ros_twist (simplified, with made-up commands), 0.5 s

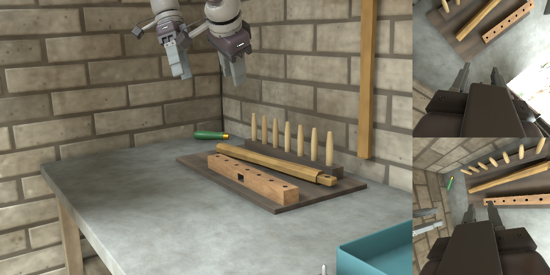R 615 -140 244, 38 44 -81, 9 -89 -44, 30. L 581 64 238, 3 -36 -93, -68 -70 24, 50. Base. Camera 114 -1000 348, 43 87 -23, 89 -45 -5

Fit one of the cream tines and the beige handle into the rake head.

right_twist: {linear: {x: 0.112, y: 0.055, z: 0.004}, angular: {x: -0.70, y: -0.47, z: 0.79}}
right_gripper: {position: 0.030}
left_twist: {linear: {x: 0.064, y: -0.019, z: -0.015}, angular: {x: 0.08, y: -0.47, z: -1.18}}
left_gripper: {position: 0.050}
cmd_vel: {linear: {x: 0.000, y: 0.000}, angular: {z: 0.000}}
